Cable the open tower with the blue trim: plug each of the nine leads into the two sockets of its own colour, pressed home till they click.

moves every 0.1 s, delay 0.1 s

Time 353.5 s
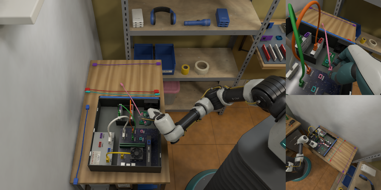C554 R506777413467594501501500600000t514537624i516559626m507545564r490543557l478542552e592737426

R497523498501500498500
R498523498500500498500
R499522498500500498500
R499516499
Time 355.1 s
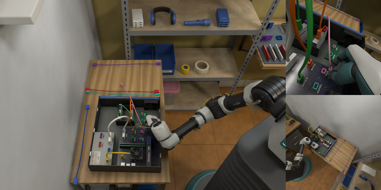C554 R504791413471596501501499600000t514537624i516559626m507545564r490543557l478542552e593743416

R484500498501504500500
hold
hold
hold
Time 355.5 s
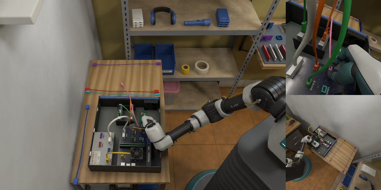C554 R499792412471596504506498600000t514537624i516559626m507545564r490543557l478542552e588744411

hold
hold
hold
R500500499
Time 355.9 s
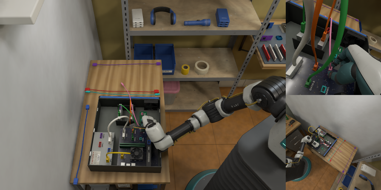C554 R499792412471596504506498600000t514537624i516559626m507545564r490543557l478542552e588744411

R500501500
R500502500
R500503499
R501504499t500509497i502489496
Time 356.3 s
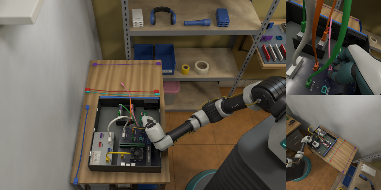C554 R499793413471596504506498600000t514537624i516559626m507545564r490543557l478542552e588744411

R502505499t500510497i502487496m500500499r500500499
R504504499500499500500t500512496i502486495
R506504499t500514495i502485495l500500499
R506504499500500500500t500516494i503484494
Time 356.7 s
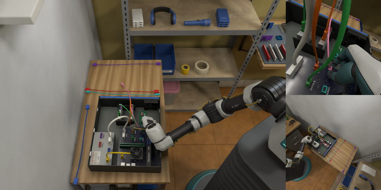C554 R499793412470595504505497600000t515537624i516558626m507545564r490543557l478542552e588744411

R506505499t500517494i503482493m500500499r500500499
hold
hold
hold
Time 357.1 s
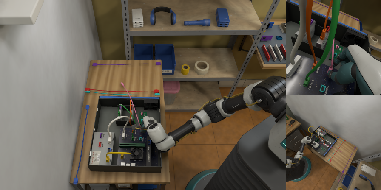C554 R500793412469595504505497600000t515537624i516558626m507545563r490543556l478542551e590744411

hold
R503504499t501526489i505473488m500500501
R504503499t504536481i508462479
R505503499t504537480i508462478l501500500
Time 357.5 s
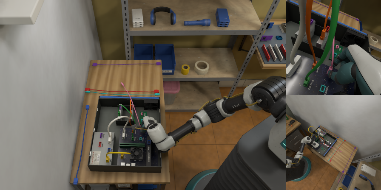C554 R500793412469595504505497600000t515537624i516558626m507545563r490543556l478542551e590744411

Ri508462477m500500499
R503504499
R503506499
R503508498
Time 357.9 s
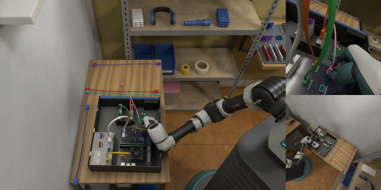C554 R501793412469595504505497600000t515538624i516558626m507545563r490543556l478542551e590744412

R503509498
R503511498
R502512498
R502513498t505536481i508461477
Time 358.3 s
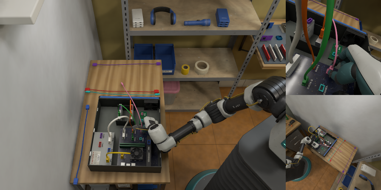C554 R501794412469595504505497600000t515538623i516558626m507545563r490543556l478542551e591745411

R502514498
hold
hold
R503507499
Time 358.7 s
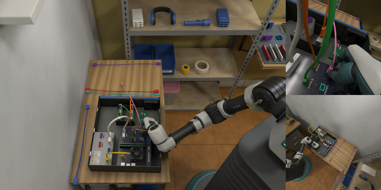C554 R501795412468595505505497600000t515538624i516558626m507545563r490543556l478542551e591745410

R503504499
R502501499
R502499499t504528487i506469485
Rt501510497i502489497
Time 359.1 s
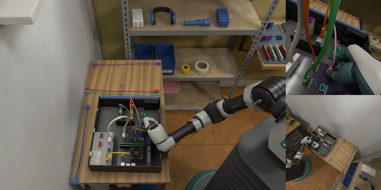C554 R501795412470595504505497600000t515538624i516558626m507545563r490543556l478542551e591745411

Rt500499500i500501500
R503500498t500497500i500503500
Rt500496499i499505499
Rt500493500i499505499m500499505r500500503l500498504
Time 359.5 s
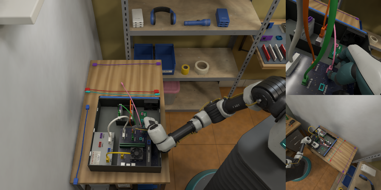C554 R502795412470595504505498600003t515535624i516561626m507545563r490543556l478542551e591745411

Rt500495500i499504499r500499504l500499503
Ri499501500m499499508r500498507l500498506
R500498499i500499500
R500495499m500501504r499500503l500500503
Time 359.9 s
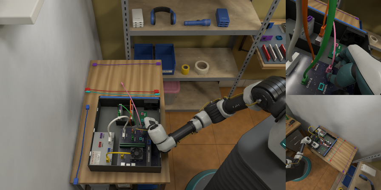C554 R502795412470595504505498600009t515530624i515565626m506543570r490541562l478539556e591745411

R500491499t500500501m500500502r500500502l501500502
R500486500m500500502r500500502
R500482500m500500502
R500477500r500499501l500500501
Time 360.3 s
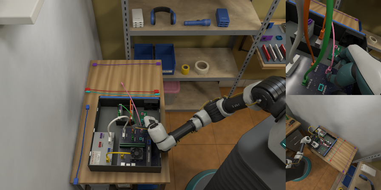C554 R501791412470595504505498600009t515530625i515564626m506543573r490541565l479539559e590744412

R500473499
R500470499
R500470499
R500470500
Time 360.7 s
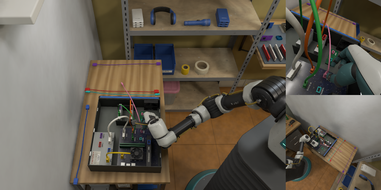C554 R501781412470595504505498600009t515530625i515564626m507543574r490540566l478539560e589742416

R500473500
R500482499
hold
hold
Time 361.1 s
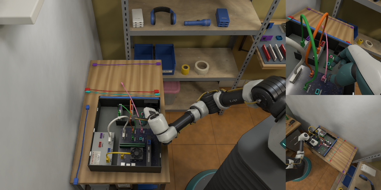C554 R501772412470595504505498600009t515530625i515564626m507543574r490540566l478539560e586738420

hold
hold
R502493499503495500500t500499500i500501500
R504486498505490500500
R507477496509484501500
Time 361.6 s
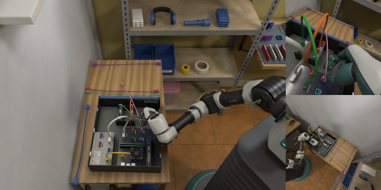C554 R501771412470595504503496600009t515530625i515564626m507544574r490540566l478539560e586738421

R510471494511479501500
R512468492513476501500
R513467491514477501500
R512473491512482501500
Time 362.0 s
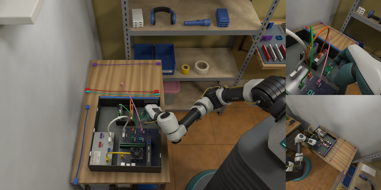C554 R505761411467594510476482595010t515529625i516565626m506544574r490540566l478539560e591736427

R509480492508487501500
R505490495504493500500
hold
R500499499
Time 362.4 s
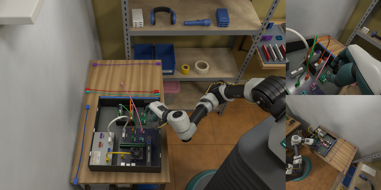C554 R509752408464592514458470586010t515529625i516565626m506544574r490540566l478539560e595734432

R499499499500500500500
hold
B500499499
B502493491
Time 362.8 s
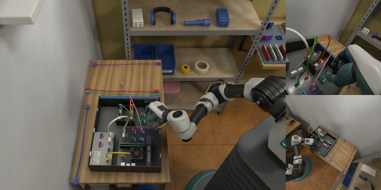C554 R508752408464592514457470585010t515529625i516565626m507544574r490540566l478539560e595734432

B504482477
R499500500 B507469460
B508459447
B509452439
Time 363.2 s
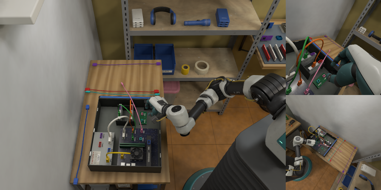C554 R508752420465592517463470588010t515529625i516565626m507544574r490540566l478539560e595733440

B509451437
B509454440
B508461448
B505471462
